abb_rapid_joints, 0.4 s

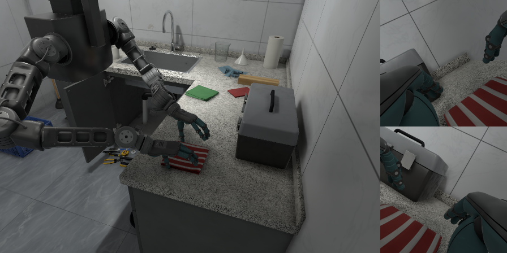R joints 33 65 -51 103 -155 21 -127, 622 -297 43, 43 22 -87, 87 16 47, 96, tips 13 -13 123, 21 106 124, 4 106 125, -13 107 122. L joints 40 -1 -59 81 -15 -56 62, 621 -149 43, 44 -22 -87, -87 15 -47, 96, tips 13 14 122, 21 -106 124, 4 -106 125, -13 -107 122. Torso joints 399. Base. Camera 835 -886 632, -25 79 -57, 95 32 3
T_ROB_R: MoveAbsJ [33.5,64.9,-51.3,103.2,-154.6,21.0,-127.2], vmax, fine, tool0;
T_ROB_R: g_MoveTo 96.0;
T_ROB_R: Set_thumb [12.8,-12.8,122.6];
T_ROB_R: Set_index [21.1,105.7,124.2];
T_ROB_R: Set_middle [4.0,106.3,125.3];
T_ROB_R: Set_ring [-12.5,106.7,121.6];
T_ROB_L: MoveAbsJ [39.6,-0.6,-58.8,80.8,-15.2,-55.6,61.7], vmax, fine, tool0;
T_ROB_L: g_MoveTo 96.0;
T_ROB_L: Set_thumb [12.8,13.8,122.1];
T_ROB_L: Set_index [21.1,-105.7,124.2];
T_ROB_L: Set_middle [4.0,-106.2,125.3];
T_ROB_L: Set_ring [-12.6,-106.9,121.5];
Set_torso [398.8];
Set_base [0.0,0.0,0.0];

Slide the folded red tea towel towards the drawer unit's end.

T_ROB_R: MoveAbsJ [26.8,70.7,-46.3,104.8,-151.7,16.4,-128.3], vmax, fine, tool0;
T_ROB_R: Set_thumb [20.1,-11.6,123.5];
T_ROB_L: MoveAbsJ [44.7,-3.1,-67.6,78.1,-15.1,-59.5,70.9], vmax, fine, tool0;
T_ROB_L: Set_thumb [19.2,11.0,123.1];
Set_torso [399.8];
Set_base [0.0,-0.2,0.0];
